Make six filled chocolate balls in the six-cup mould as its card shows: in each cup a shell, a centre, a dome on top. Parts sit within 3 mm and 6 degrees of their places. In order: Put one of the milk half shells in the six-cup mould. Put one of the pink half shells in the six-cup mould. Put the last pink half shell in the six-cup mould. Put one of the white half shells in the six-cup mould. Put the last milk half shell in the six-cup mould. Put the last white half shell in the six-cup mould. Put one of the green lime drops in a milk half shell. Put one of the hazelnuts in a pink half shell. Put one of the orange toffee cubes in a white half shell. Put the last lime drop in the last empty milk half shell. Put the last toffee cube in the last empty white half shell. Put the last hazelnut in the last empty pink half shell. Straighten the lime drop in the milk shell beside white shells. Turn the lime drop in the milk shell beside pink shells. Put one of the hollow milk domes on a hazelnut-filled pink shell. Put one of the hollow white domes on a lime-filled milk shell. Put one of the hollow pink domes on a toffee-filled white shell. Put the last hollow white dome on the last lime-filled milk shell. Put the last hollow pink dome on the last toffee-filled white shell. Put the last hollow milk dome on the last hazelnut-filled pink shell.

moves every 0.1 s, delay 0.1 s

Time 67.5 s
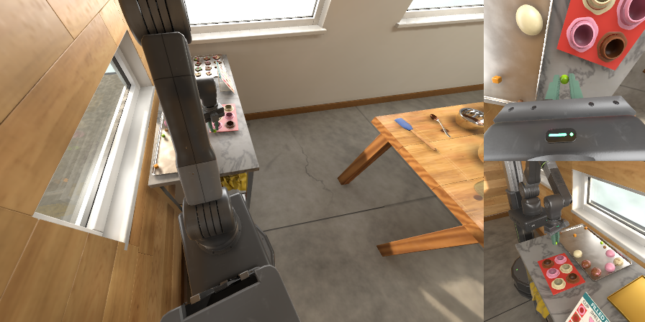C556 R470656405500600499586501551018e466525345

R532501539
R528503535
R523506528
R515509518
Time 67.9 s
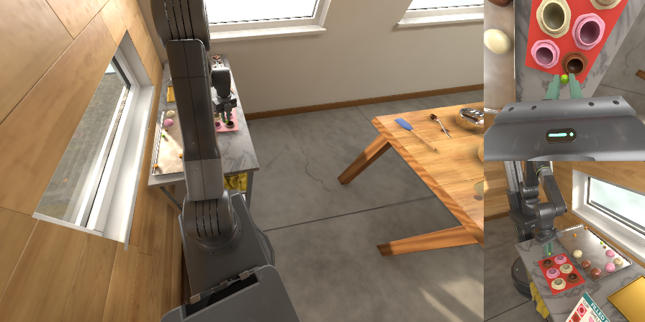C556 R483657421500600499586501551018e473532355

R507510509
R502507502
R500503499501500500500
hold
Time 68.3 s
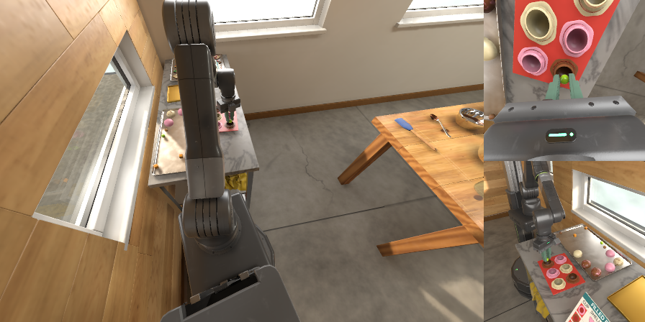C556 R486661425500600500586500552018e475537360

hold
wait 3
R499499498
hold
hold
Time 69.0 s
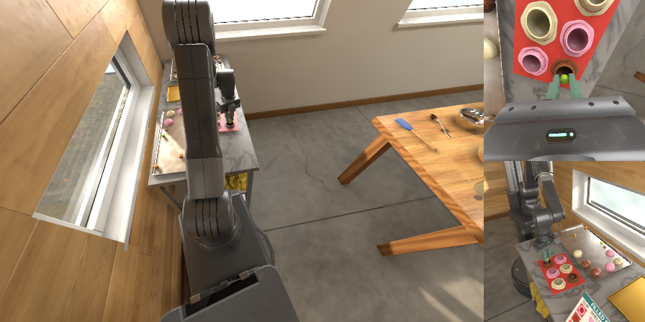C556 R486661425500600500586500552018e475537360

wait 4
R499502500
R499505501
R499507501
R499507500
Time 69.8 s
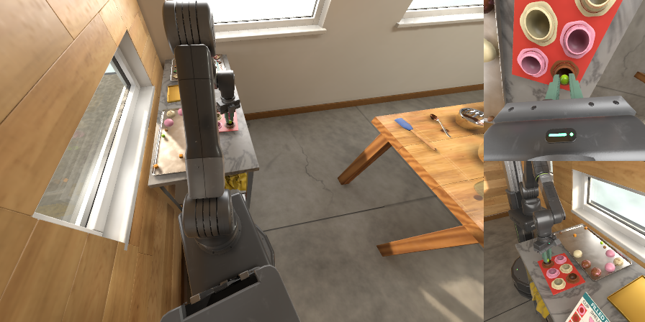C556 R486662426500600500586500552018e475537361

R499505499
R500503499
hold
hold
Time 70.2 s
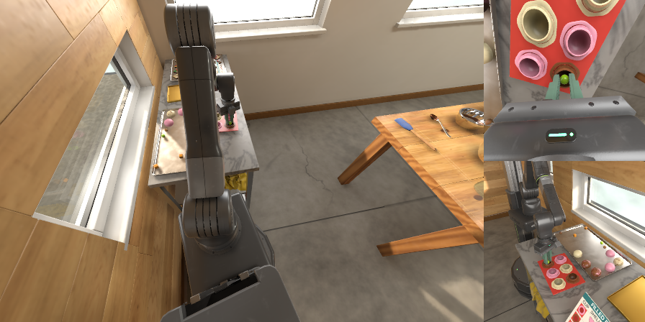C556 R486665426500600500586500552018e475539362

hold
R499499499500500500512
hold
hold
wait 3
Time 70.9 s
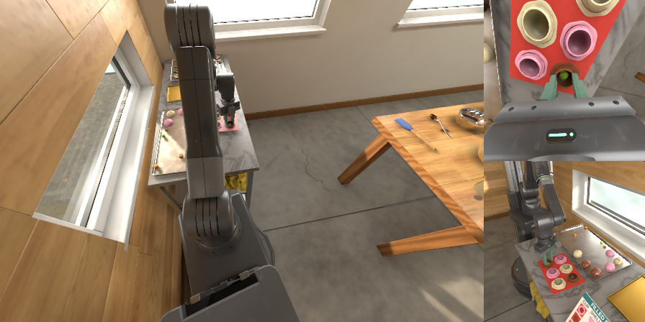C556 R486665426500600500586500552030e475539362

R500496499
R499489499
R490484498
R475483496
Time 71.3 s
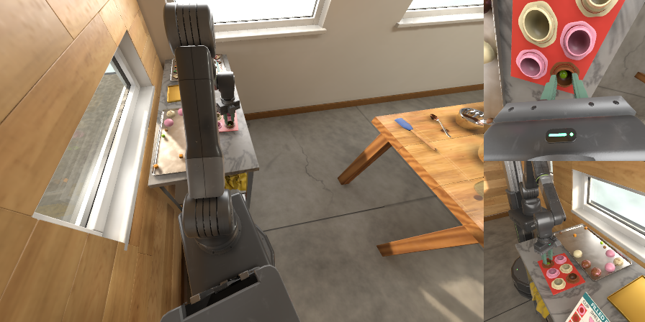C556 R485663426500600500586500552030e475538361

R460486495
R450492494
R446496494
R445498494
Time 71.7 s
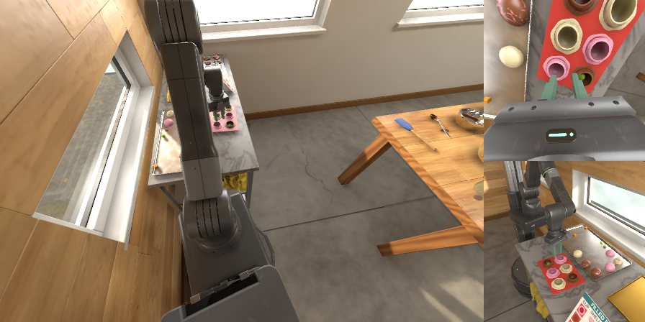C556 R470657424500600500586500551030e467535357

R445499494
R445500493
R446499493
R446499494
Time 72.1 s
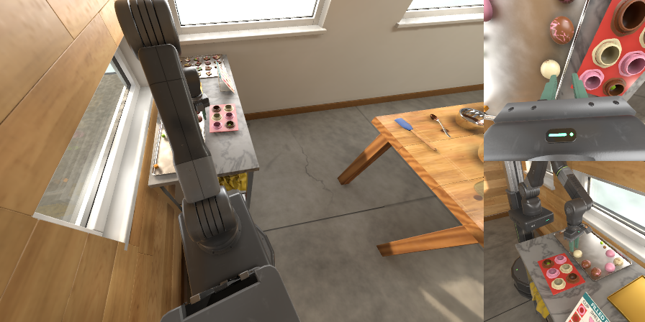C556 R445657422500600500586500552030e454535354

R445499494
R445500494
R447500494
R449501495
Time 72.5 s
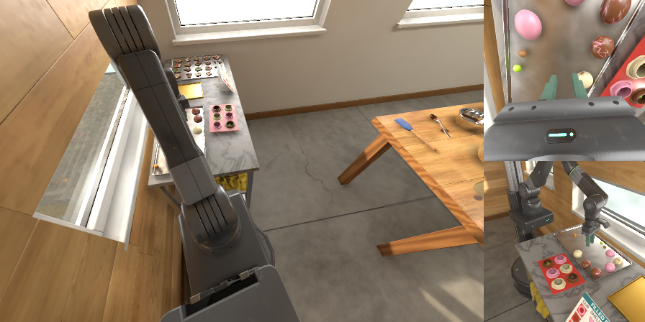C556 R421657419500600500586500551030e442538351

R454503495
R463506495
R476509497
R489510499
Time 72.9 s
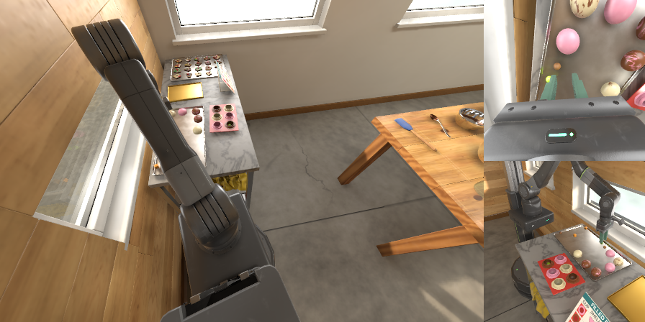C556 R401659417500600500586500552030e432544350

R497508499
R500503499
hold
hold
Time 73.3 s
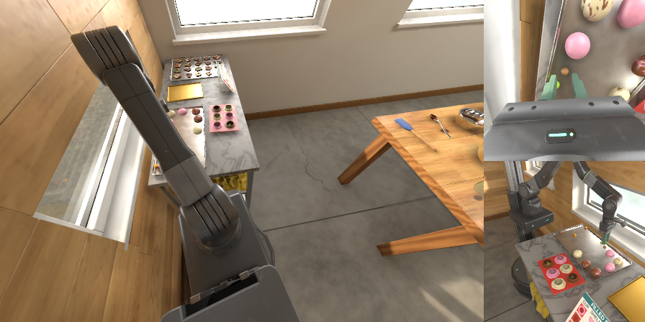C556 R398662417500600500586500551030e429546351

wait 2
R502499500
hold
R502499500
hold
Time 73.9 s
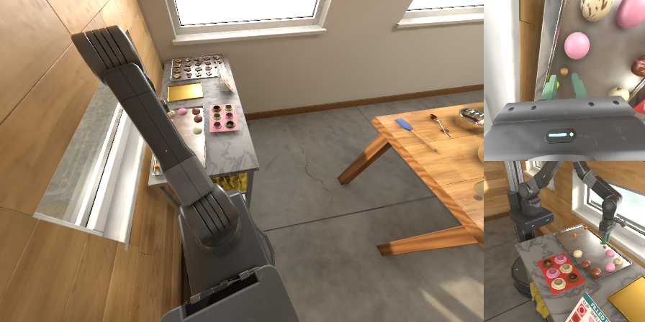C556 R398662417500600500586500551030e429546351

hold
R500505500
R500511501
R501515500
